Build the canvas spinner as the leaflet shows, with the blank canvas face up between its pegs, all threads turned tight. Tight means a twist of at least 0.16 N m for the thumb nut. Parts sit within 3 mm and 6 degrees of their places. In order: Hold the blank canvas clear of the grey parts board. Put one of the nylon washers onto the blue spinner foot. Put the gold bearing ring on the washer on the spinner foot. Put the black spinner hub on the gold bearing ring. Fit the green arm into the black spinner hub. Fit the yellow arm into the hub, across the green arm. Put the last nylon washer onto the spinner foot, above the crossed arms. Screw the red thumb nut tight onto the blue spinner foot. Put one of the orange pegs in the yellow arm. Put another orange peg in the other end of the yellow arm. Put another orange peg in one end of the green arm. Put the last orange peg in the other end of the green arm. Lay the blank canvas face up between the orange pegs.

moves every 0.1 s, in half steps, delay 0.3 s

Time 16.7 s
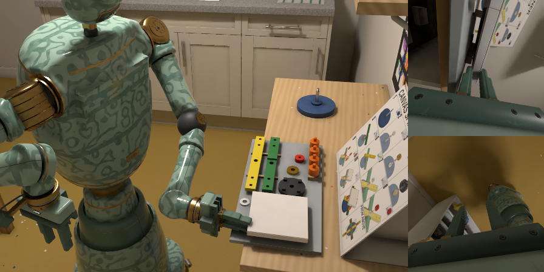C536 R411682409500600500411500546040e340639414 L516712444592502460503400502015e480691535

L511416543501518498500
L517432558501530498500
L521446574500536500500
L523454587500540500500e603456633
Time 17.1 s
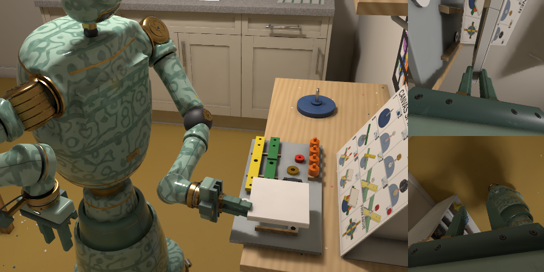C536 R411682409500600500411500546040e340639414 L517698447591503459504400502015e486691540

L524458591501540498500e604424636
L524460589500536500500e588408635
L523466581499532502500
L517472566500526500500
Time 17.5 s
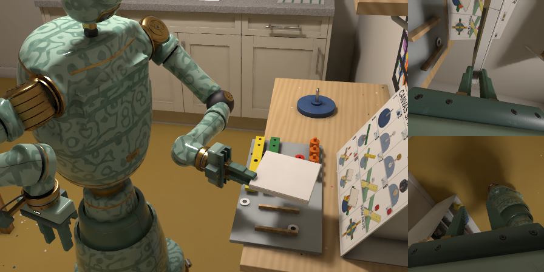C536 R411682409500600500411500546040e340639414 L520686459581503441504400501015e506686563

L509484538
L504494514500504500500
hold
hold
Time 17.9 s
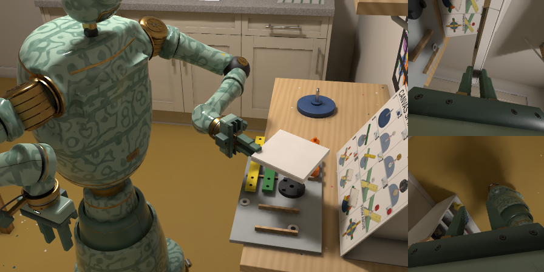C536 R411682409500600500411500546040e340639414 L525678478562503421504400500015e519670588

hold
B501504505
B503510515
B506517527
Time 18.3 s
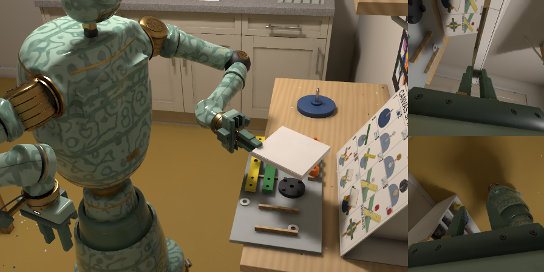C536 R411682409500600500411500546040e340639414 L525677479560503420504400500015e519668591

L503500503498502499500 B508524538
B510531547
L501498503 B511537556
L501498504 B512542564
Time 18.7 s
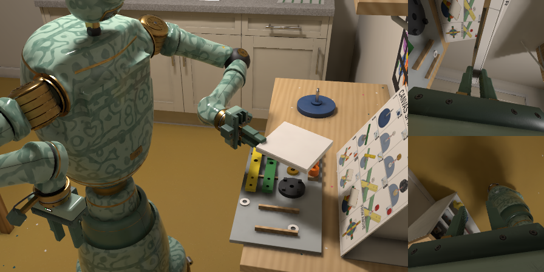C536 R419682411500600500409500542040e348639414 L530677486563503423504400500015e520668598

B513547572
B514551577
B515554581
B515555583
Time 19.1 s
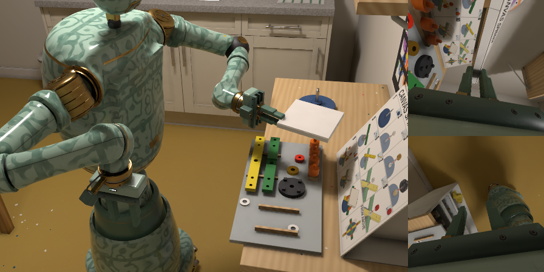C536 R450682426500600500404500528040e380639417 L548677517574502433504400501015e521668626

B515556584
B514555583
B514552580
B514549576
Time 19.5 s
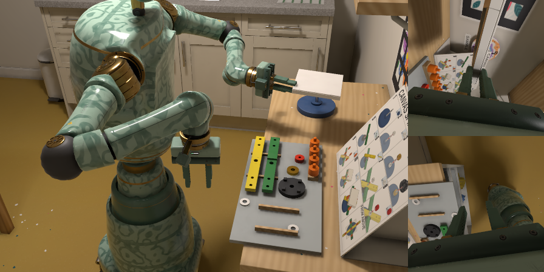C536 R491682456499600500400499505040e424639432 L566678567587502451504400502015e514668667

B513546570
B512543564
B511537555
B509530547
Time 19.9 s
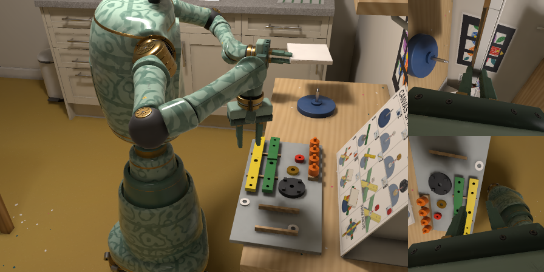C536 R520682491499600500401499484040e465639456 L571678615595502470503400503015e498668706

B507523537
B505517526
B504510514
hold
